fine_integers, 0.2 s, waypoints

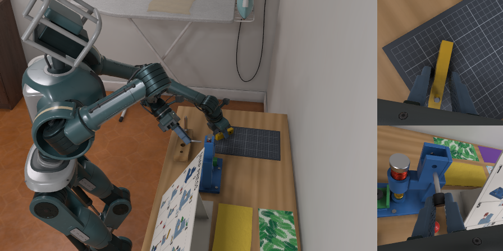R 438 -57 206, 60 -52 -62, -21 -84 50, 15. L 630 191 23, 36 20 -91, 48 -88 0, 29. Base. Camera 297 -1214 1173, 10 79 -61, 99 -12 1
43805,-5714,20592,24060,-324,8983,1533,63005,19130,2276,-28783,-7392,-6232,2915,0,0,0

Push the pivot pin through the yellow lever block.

43798,-5709,20598,24058,-323,8985,5,63003,19140,2177,-28860,-7439,-6238,15,0,1,0
